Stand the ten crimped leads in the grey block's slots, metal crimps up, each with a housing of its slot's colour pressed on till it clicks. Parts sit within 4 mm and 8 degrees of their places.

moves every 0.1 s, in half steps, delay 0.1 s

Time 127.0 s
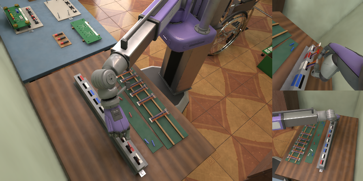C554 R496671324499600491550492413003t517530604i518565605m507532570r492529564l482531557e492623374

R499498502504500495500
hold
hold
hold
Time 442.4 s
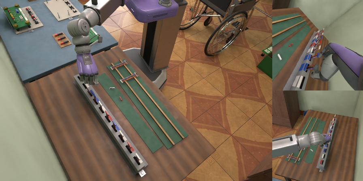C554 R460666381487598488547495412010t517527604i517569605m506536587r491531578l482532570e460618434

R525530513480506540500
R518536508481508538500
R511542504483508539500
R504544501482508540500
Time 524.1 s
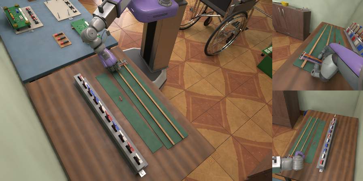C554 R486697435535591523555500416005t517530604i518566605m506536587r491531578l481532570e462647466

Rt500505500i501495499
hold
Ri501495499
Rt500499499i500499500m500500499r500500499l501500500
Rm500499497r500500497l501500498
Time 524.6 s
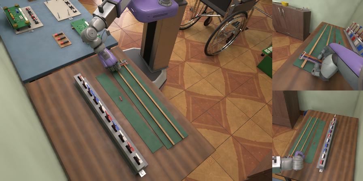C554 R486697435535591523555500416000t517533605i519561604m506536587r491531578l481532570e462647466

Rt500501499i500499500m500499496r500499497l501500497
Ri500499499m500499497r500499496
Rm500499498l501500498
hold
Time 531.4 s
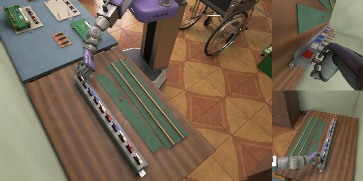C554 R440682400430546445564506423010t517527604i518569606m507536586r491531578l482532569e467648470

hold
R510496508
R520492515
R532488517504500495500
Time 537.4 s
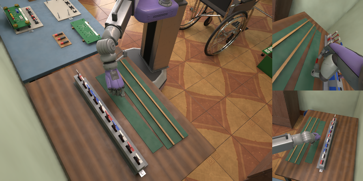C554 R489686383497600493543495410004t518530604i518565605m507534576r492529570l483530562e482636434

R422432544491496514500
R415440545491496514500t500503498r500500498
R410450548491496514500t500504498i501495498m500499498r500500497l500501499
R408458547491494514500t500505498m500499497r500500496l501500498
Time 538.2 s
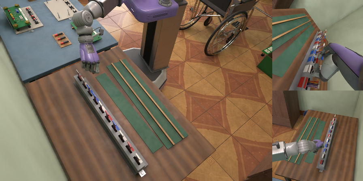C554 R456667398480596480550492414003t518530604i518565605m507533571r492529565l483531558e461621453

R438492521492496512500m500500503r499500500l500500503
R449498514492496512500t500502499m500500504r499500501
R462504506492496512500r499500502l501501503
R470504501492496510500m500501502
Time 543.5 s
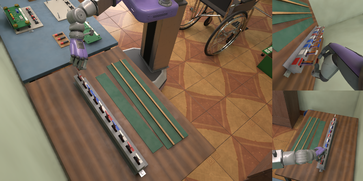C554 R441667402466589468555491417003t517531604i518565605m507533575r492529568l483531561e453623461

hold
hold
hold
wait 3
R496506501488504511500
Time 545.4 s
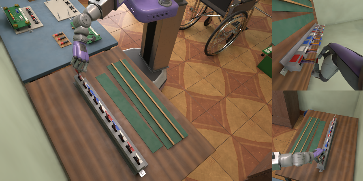C554 R440671400453577457555488417003t517531604i518565605m507533576r492529568l482531561e458631465

R497486501505500491500
R501482503511500485500r500500498
R504482506515500480500t500503499
R506482506518500477500
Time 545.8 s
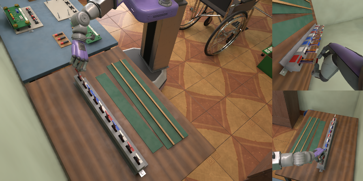C554 R440670400456580459555488417003t517531604i518565605m507533576r492529568l482531561e456629464

R504484506516500476500
R501490503512500483500
hold
hold
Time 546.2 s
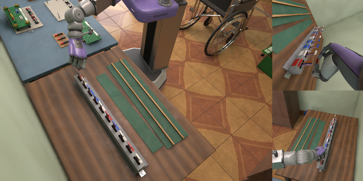C554 R441667401469590469553489416003t517530604i518565605m507533576r492529568l482531561e452623461

R501498503
hold
hold
hold
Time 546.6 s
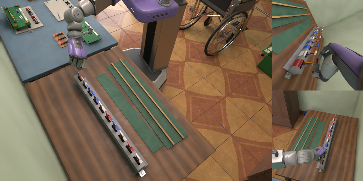C554 R441667401470590469553489416003t517530604i518565605m507533576r492529568l482531561e452623460

hold
hold
hold
hold
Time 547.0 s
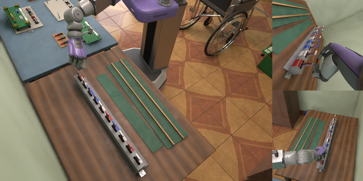C554 R441667401470590469553489416003t517530604i518565605m507533576r492529568l482531561e452623460

hold
R503506505491502509500
R504514506482504521500
R504518508477504530500
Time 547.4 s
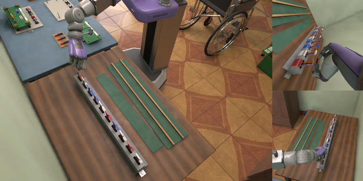C554 R441668401466588467553488416003t517530604i518565605m507533576r492529568l482531561e452624461

R503516505477502532500
R499510502484500522500
R497504501
R496500499
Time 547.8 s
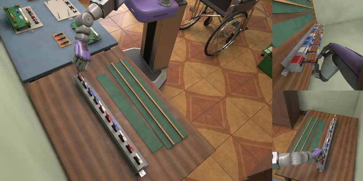C554 R441671401452576457554487417003t517530604i518565605m507533576r492529568l482531561e460631467

hold
R498498499
hold
R500498500
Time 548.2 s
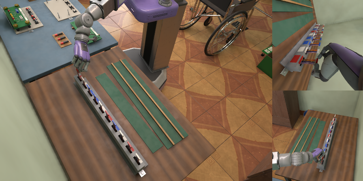C554 R440671401452576457554487417003t517530604i518565605m507533576r492529568l482531561e460632467

hold
hold
R499498502
R499498504
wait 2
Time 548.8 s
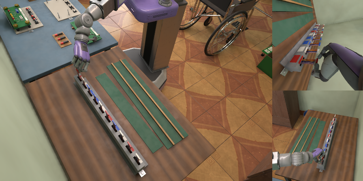C554 R440671401452576457554487417003t517530604i518565605m507533576r492529568l482531561e459632466

hold
R500498500
R501498498
hold
R503496499
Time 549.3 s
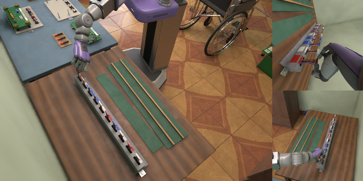C554 R440671401452576457554487417003t517530604i518565605m507533576r492529568l482531561e459632466

R502496501
hold
hold
R499498504501500496500
R497498503505500491500
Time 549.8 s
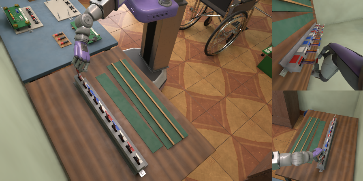C554 R441671400452576457554487417003t517530604i518565605m507533576r492529568l482531561e460632466

R497498503508500488500t501502499r500500499
R497496501511500485500
R497496501514500484500
R496496501515500482500
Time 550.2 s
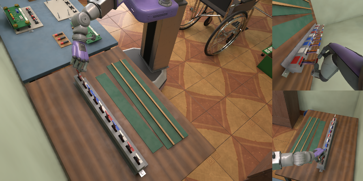C554 R440671401458582462553487416003t518530604i518565605m507533576r492529568l482531561e457630464

R496498501515500480500
R496498501515500480500
R496498499516500478500
R498498499516500478500
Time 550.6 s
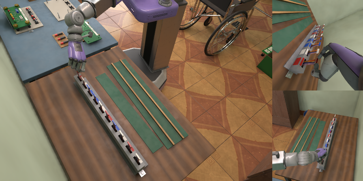C554 R440671401469590470551489415003t518530604i518565605m507533576r492529568l482531561e452626460

R496496499516500478500
R496496501516500478500
R496496501516500478500
R498498499516500476500
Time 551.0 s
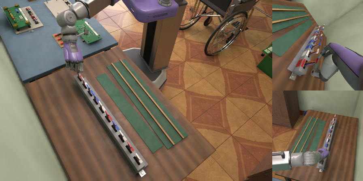C554 R440671401483597480550491414003t518530604i518565605m507533576r492529568l482531561e445624455

R498498499516500476500
R498498499516500476500
R497498501516500478500
R497498501515500482500
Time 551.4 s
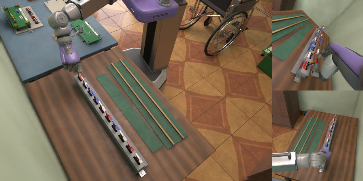C554 R440671401499600491548493413003t518530604i518565605m507533576r492529568l482531561e439623449

R499498502508500488500
hold
hold
hold
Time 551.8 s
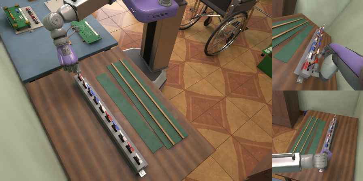C554 R440671401506600496548494412003t518530604i518565605m507533576r492529568l482531561e434623446

R499500502
hold
R501500503
hold
hold
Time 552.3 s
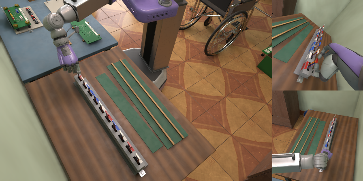C554 R440672401506600496548494412003t518530604i518565605m507533576r492529568l482531561e434623446

hold
R499500502
R499504502
R499508502
R501512503
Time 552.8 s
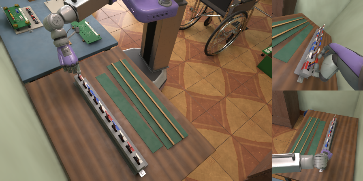C554 R440672401506600496548494412003t518530604i518565605m507533576r492529568l482531561e434624446

R501516503t499503498i500496499
R501520503t499505497i500495498m500500499r500500498l501500500
R499518502t500507496i501493498m500500497r500500497l501500499
Rt501510496i502490497m500500496r500500496l501500498
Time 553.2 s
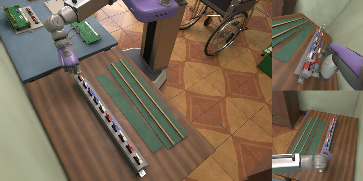C554 R440673401506600495548493412004t517530604i518565603m507533575r492529568l482530561e434625446

R499508502t502515493i503486495
R499500502t502519491i503482492m500500498r500500497l501500499
R499494502m500500498l501501499
R499488502t501518490
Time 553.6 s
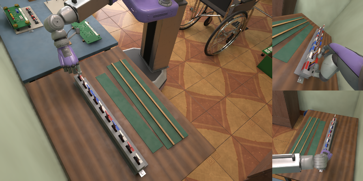C554 R440673401506600496548493412003t518530605i520564603m507533571r492529565l483530558e434625446

R501480504t501516491i501485492
R501474504t502513493i502487493r499500498l501500500
R501480503t502511494i502490494
R499490502t502509495i502491495
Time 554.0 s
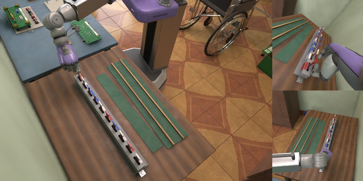C554 R440670401506600496548494412003t517530605i519564605m507533570r492529564l483531557e435622446

Rt501507496i501492496
Rt501506497i501493497r500500499
Rt500505497i500494497
R499502502i500495497
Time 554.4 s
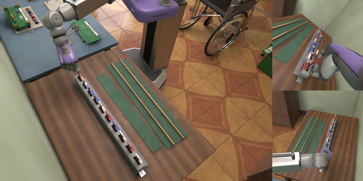C554 R440669401506600496548494412003t518530605i518564605m507533570r492529564l483531557e434621446

R496512499t500504498
R496516499
R497514501t500502499i501496498m500500502r499500500l501500502
R499508502t500501499i500498499m500500501l500500501
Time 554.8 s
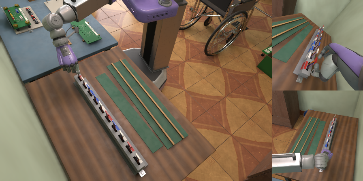C554 R439671400506600496548494412003t518531604i518564604m507533570r492529564l483531557e434623446

Rt500500499i500500501m500500499r500500499l500500499
Rt500499500i500501500m500500499r500500499l500500499
Rt500497500i500504500m500500504r500500503l500500502
Rt500497500m500502509r500499506l500500508
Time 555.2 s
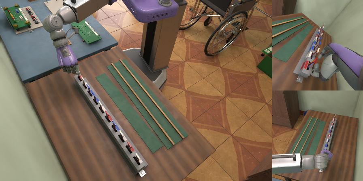C554 R439673400506600496548494412003t518530604i518565605m507533571r492529564l482531556e434624446

Ri500502500m499502509r499501509l500501510
Rm499503509l501501505
Rm500501503l501500505
Rm500501503r500501503l501500505
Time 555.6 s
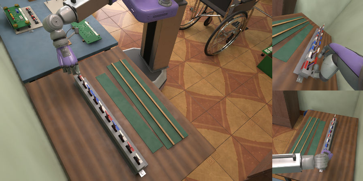C554 R439673400506600496548494412008t518528604i518567605m506535582r491530573l482531565e434624446

Rm500501503r500501503
Rr500501503
Rm500501502l500501501
Rm500500502l500501501
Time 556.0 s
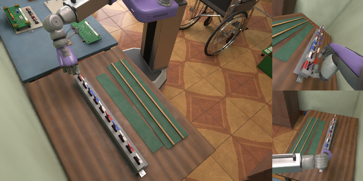C554 R439673400506600496548494412009t518528604i518567605m506536584r491531577l482531569e434624446

Rl500501501
hold
R501494503m500500501
R501486503
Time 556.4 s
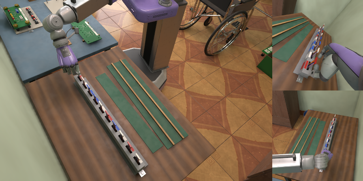C554 R439673400506600496548494412009t518528604i518567605m506536586r491531578l482532570e434624446

R504476508499500502500t499497500i499503500
R512470515498500506500t499494501i499507501
R521466526497502509500t499494501i499507500
R523460539495504515500i499505500
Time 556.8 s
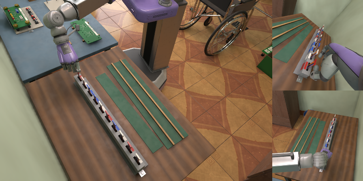C554 R440669401505600496548494412013t517525604i517570605m506536587r491531578l482532570e435621447

R520456549493504521500
R514458551494504523500
R509462547494504525500
R503470541493504527500
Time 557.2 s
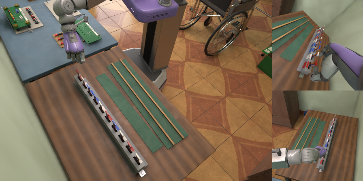C554 R443661410490599492546497411019t517521605i517575605m506536587r491531578l482532570e445614457

R503478530494504525500
R501490517
R500496506
hold
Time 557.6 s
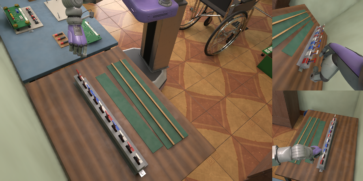C554 R443658415477597489544500410019t517521605i517575605m506536587r491531578l482532570e453610465

hold
hold
hold
hold
